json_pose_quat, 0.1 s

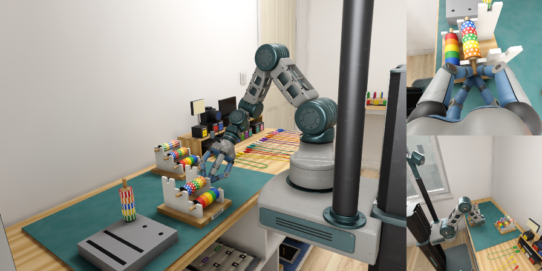R 425 39 869, 10 71 -70, 64 -58 -51, 4, tips 0 -15 156, 19 0 157, 0 9 154, -9 0 154. Base. Camera -181 799 1294, 61 -75 -26, -78 -62 -7
{"arm": {"position": [0.425, 0.039, 0.869], "rotation": [0.349, -0.872, -0.295, -0.174], "gripper": 0.004, "thumb": [0.000, -0.015, 0.156], "index": [0.019, 0.000, 0.157], "middle": [0.000, 0.009, 0.154], "ring": [-0.009, 0.000, 0.154]}, "base": [0.000, 0.000, 0.000]}

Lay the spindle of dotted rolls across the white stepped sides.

{"arm": {"rotation": [0.349, -0.872, -0.294, -0.175], "gripper": 0.008, "thumb": [0.000, -0.018, 0.156], "index": [0.022, 0.000, 0.157], "middle": [0.000, 0.012, 0.154], "ring": [-0.012, 0.000, 0.154]}}
